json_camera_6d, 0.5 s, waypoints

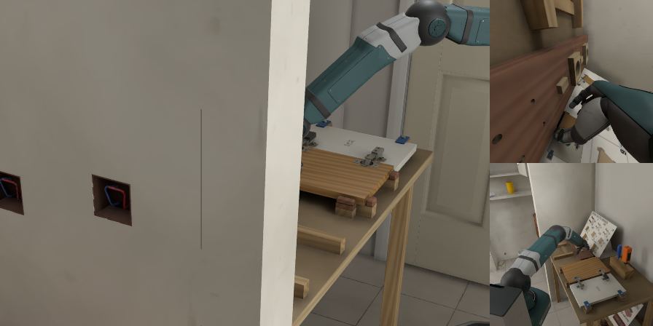R -73 69 1757, -62 50 61, -51 34 -79, 34, tips 15 13 125, 15 81 126, 7 43 74. Base. Camera 825, 2 -91 -41
{"arm": {"position": [-0.073, 0.069, 1.757], "rotation": [0.599, 0.800, -0.045, -0.507, 0.335, -0.794], "gripper": 0.034, "thumb": [0.015, 0.013, 0.125], "index": [0.015, 0.081, 0.126], "middle": [0.007, 0.043, 0.074]}, "base": [0.000, 0.000, 0.000]}

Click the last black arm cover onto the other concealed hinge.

{"arm": {"position": [-0.081, 0.078, 1.765], "rotation": [0.596, 0.801, -0.052, -0.513, 0.330, -0.792], "gripper": 0.034, "thumb": [0.015, 0.013, 0.125], "index": [0.016, 0.081, 0.126], "middle": [0.007, 0.043, 0.074]}, "base": [0.000, 0.000, 0.000]}
